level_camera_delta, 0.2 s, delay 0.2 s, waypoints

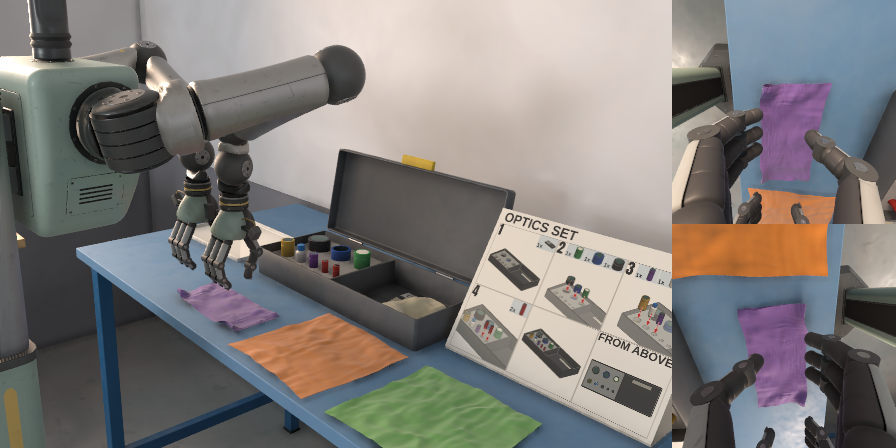R -200 545 1357, -1 100 -1, -75 -1 -66, 47, tips 0 -33 145, 23 32 147, 0 32 147, -23 32 147. L -293 546 1466, 0 100 -1, 76 1 65, 48, tips 0 33 145, 23 -32 147, 0 -32 147, -23 -32 147. Base. Camera 647, 1 30 95, 100 -2 0

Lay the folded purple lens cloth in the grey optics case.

R499501501500507500505t500497500i500503500m500503500r500503500 L496499504500500500504t500502500i500499500m500499500r500499500 B500501500
